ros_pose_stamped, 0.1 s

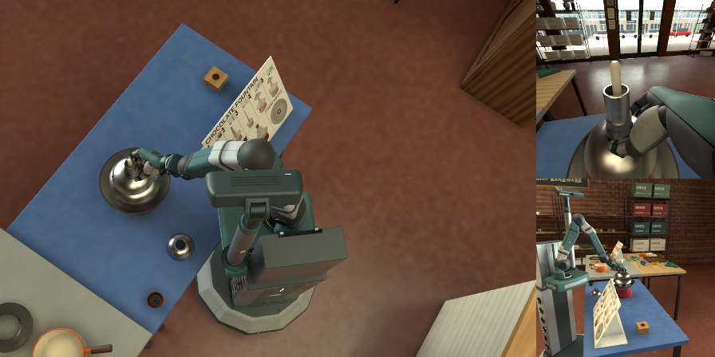R 274 466 248, -23 63 -74, 94 34 0, 29, tips 15 16 124, 15 75 125, 6 45 63. Base. Camera -352 352 2131, 28 -17 -95, -14 -98 13
pose: {position: {x: 0.2736, y: 0.4659, z: 0.2476}, orientation: {x: -0.538, y: -0.763, z: -0.206, w: 0.293}}
gripper: {position: 0.0287}
thumb: {thumb_x: 0.0146, thumb_y: 0.0162, thumb_z: 0.1243}
index: {index_x: 0.0154, index_y: 0.0752, index_z: 0.1253}
middle: {middle_x: 0.0063, middle_y: 0.0445, middle_z: 0.0630}
base: {forward: 0.0000, left: 0.0000, turn_left: 0.000}

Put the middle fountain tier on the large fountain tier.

pose: {position: {x: 0.2735, y: 0.4659, z: 0.2465}, orientation: {x: -0.538, y: -0.763, z: -0.206, w: 0.293}}
gripper: {position: 0.0277}
thumb: {thumb_x: 0.0149, thumb_y: 0.0152, thumb_z: 0.1243}
index: {index_x: 0.0155, index_y: 0.0764, index_z: 0.1253}
middle: {middle_x: 0.0064, middle_y: 0.0446, middle_z: 0.0630}
base: {forward: 0.0002, left: 0.0000, turn_left: 0.000}
